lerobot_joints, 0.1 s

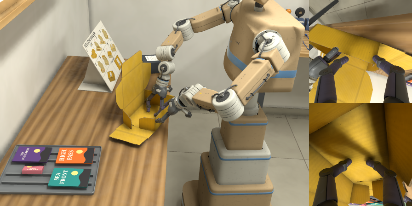R joints 70 3 -96 66 -56 -24 18, 456 -35 18, 27 18 -95, -61 79 -3, 35, tips 0 -31 146, 0 21 145. L joints 55 39 -88 108 -22 -33 17, 429 87 80, 49 -52 -69, 38 85 -37, 61, tips 0 39 146, 0 -38 147. Torso joints 557. Base. Camera 596 1700 1048, -7 -87 -49, -100 7 3
{"right_j1.pos": 69.9, "right_j2.pos": 3.1, "right_j3.pos": -96.4, "right_j4.pos": 65.8, "right_j5.pos": -56.3, "right_j6.pos": -24.0, "right_j7.pos": 17.7, "right_grip.pos": 28, "right_thumb_x.pos": 0.0, "right_thumb_y.pos": -30.6, "right_thumb_z.pos": 145.9, "right_index_x.pos": 0.0, "right_index_y.pos": 21.3, "right_index_z.pos": 144.7, "left_j1.pos": 55.3, "left_j2.pos": 39.5, "left_j3.pos": -88.4, "left_j4.pos": 107.7, "left_j5.pos": -21.6, "left_j6.pos": -33.4, "left_j7.pos": 16.6, "left_grip.pos": 48, "left_thumb_x.pos": 0.0, "left_thumb_y.pos": 39.1, "left_thumb_z.pos": 146.5, "left_index_x.pos": 0.0, "left_index_y.pos": -38.5, "left_index_z.pos": 146.8, "t1.pos": 557.5, "forward.pos": 0.0, "left.pos": 0.0, "turn_left.pos": 0.0}

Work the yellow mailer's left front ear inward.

{"right_j1.pos": 68.8, "right_j2.pos": 2.9, "right_j3.pos": -96.7, "right_j4.pos": 64.5, "right_j5.pos": -55.4, "right_j6.pos": -22.6, "right_j7.pos": 16.7, "right_grip.pos": 32, "right_thumb_x.pos": 0.0, "right_thumb_y.pos": -21.0, "right_thumb_z.pos": 144.8, "right_index_x.pos": 0.0, "right_index_y.pos": 36.2, "right_index_z.pos": 148.7, "left_j1.pos": 56.6, "left_j2.pos": 33.9, "left_j3.pos": -88.6, "left_j4.pos": 106.5, "left_j5.pos": -26.3, "left_j6.pos": -44.3, "left_j7.pos": 20.2, "left_grip.pos": 49, "left_thumb_x.pos": 0.0, "left_thumb_y.pos": 39.5, "left_thumb_z.pos": 147.2, "left_index_x.pos": 0.0, "left_index_y.pos": -38.3, "left_index_z.pos": 146.8, "t1.pos": 556.9, "forward.pos": -0.1, "left.pos": 0.1, "turn_left.pos": 0.0}
